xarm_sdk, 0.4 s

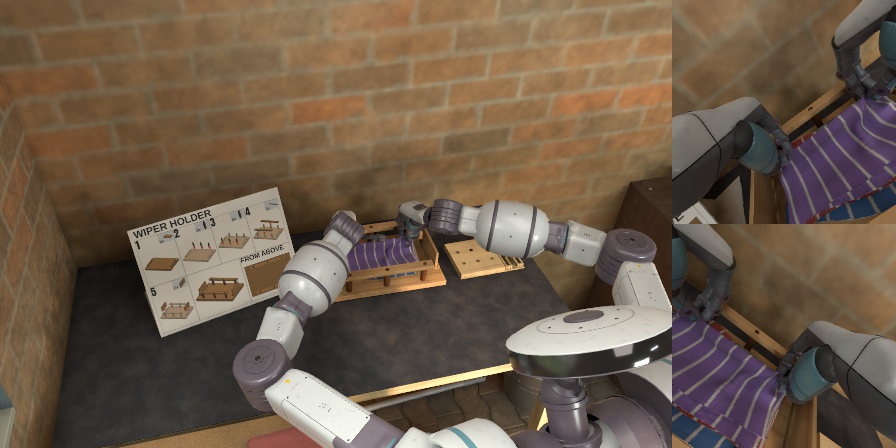R 966 -110 77, 24 1 -97, 97 1 24, 0, tips 23 49 151, 30 70 153, 5 67 154. L 989 80 82, 24 -5 -97, -93 26 -24, 0, tips 23 -54 151, 31 -70 154, 6 -66 153. Base. Camera -265 565 1261, 73 -26 -63, -35 -94 -1
right.set_servo_cartesian([965.9, -109.9, 77.3, 166.1, -0.2, 90.7])
right.set_gripper_position(0)
right.move_thumb(22.9, 49.3, 150.7)
right.move_index(29.9, 69.9, 153.0)
right.move_middle(5.5, 66.8, 154.2)
left.set_servo_cartesian([989.0, 80.1, 81.5, -166.2, 1.0, -105.5])
left.set_gripper_position(0)
left.move_thumb(23.0, -53.7, 150.6)
left.move_index(30.5, -69.8, 153.8)
left.move_middle(5.9, -66.5, 152.5)
base.move(0.0, 0.0, 0.0)

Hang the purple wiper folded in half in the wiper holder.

right.set_servo_cartesian([967.0, -109.9, 77.3, 165.6, -0.2, 90.7])
right.move_thumb(22.9, 60.4, 146.7)
right.move_index(29.7, 62.4, 150.1)
right.move_middle(6.1, 61.7, 151.5)
left.set_servo_cartesian([990.8, 80.6, 81.4, -166.0, 1.0, -105.5])
left.move_thumb(23.6, -63.5, 146.8)
left.move_index(29.8, -59.8, 150.0)
left.move_middle(6.1, -64.9, 151.9)
